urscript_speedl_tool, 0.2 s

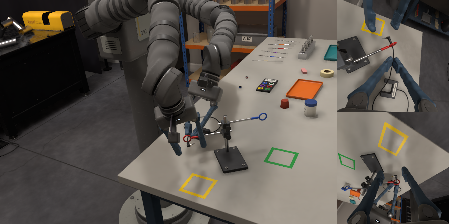R -4 525 780, 19 93 32, -98 21 -5, 56. L 5 557 888, -41 81 -43, -86 -18 48, 1. Camera 617, -6 47 88, 99 12 0

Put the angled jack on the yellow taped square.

speedl(in_tool([-0.009, 0.002, 0.018, 0.09, 0.27, 0.05]), a=5) # right
rq_move(165) # right
speedl(in_tool([0.000, 0.000, 0.000, 0.00, 0.00, 0.00]), a=5) # left
rq_move(255) # left
